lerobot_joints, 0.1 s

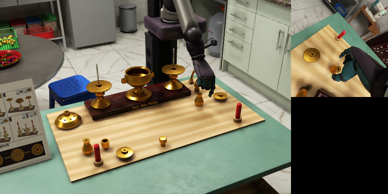R joints 33 46 22 100 -25 8 -4, 579 -107 88, -11 -4 -99, 99 11 -11, 45, tips 15 6 124, 15 88 126, 7 43 74, -10 40 66, -21 39 59. Torso joints 726. Base. Camera 1683 -828 809, -80 32 -50, 39 92 -3
{"j1.pos": 32.9, "j2.pos": 46.5, "j3.pos": 21.8, "j4.pos": 100.3, "j5.pos": -25.4, "j6.pos": 7.6, "j7.pos": -4.0, "grip.pos": 46, "thumb_x.pos": 15.3, "thumb_y.pos": 6.0, "thumb_z.pos": 124.4, "index_x.pos": 15.3, "index_y.pos": 87.7, "index_z.pos": 125.6, "middle_x.pos": 6.5, "middle_y.pos": 43.4, "middle_z.pos": 74.2, "ring_x.pos": -10.2, "ring_y.pos": 40.4, "ring_z.pos": 65.8, "little_x.pos": -21.3, "little_y.pos": 38.9, "little_z.pos": 59.4, "t1.pos": 726.1, "forward.pos": 0.0, "left.pos": 0.0, "turn_left.pos": 0.0}

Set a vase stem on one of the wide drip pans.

{"j1.pos": 53.2, "j2.pos": 56.6, "j3.pos": 42.4, "j4.pos": 96.3, "j5.pos": -25.0, "j6.pos": 15.9, "j7.pos": -16.9, "grip.pos": 46, "thumb_x.pos": 15.3, "thumb_y.pos": 6.1, "thumb_z.pos": 124.4, "index_x.pos": 15.3, "index_y.pos": 87.8, "index_z.pos": 125.6, "middle_x.pos": 5.7, "middle_y.pos": 43.0, "middle_z.pos": 73.8, "ring_x.pos": -10.2, "ring_y.pos": 40.6, "ring_z.pos": 65.3, "little_x.pos": -21.0, "little_y.pos": 38.9, "little_z.pos": 59.4, "t1.pos": 726.0, "forward.pos": 0.1, "left.pos": -0.1, "turn_left.pos": 0.0}
